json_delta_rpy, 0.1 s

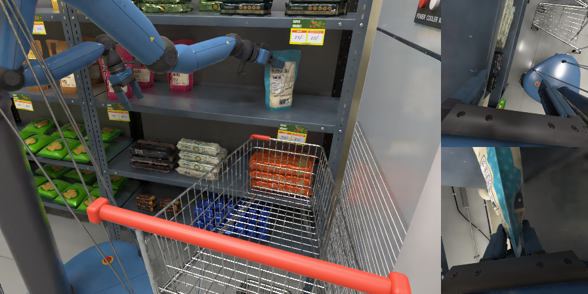R 822 0 1077, 93 1 -38, -1 100 0, 30. L 309 231 942, 30 -13 -94, -65 -75 -11, 94. Camera 67 -927 1323, 42 78 -46, 88 -48 0

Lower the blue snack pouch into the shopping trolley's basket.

{"right": {"grip": 0.26}}
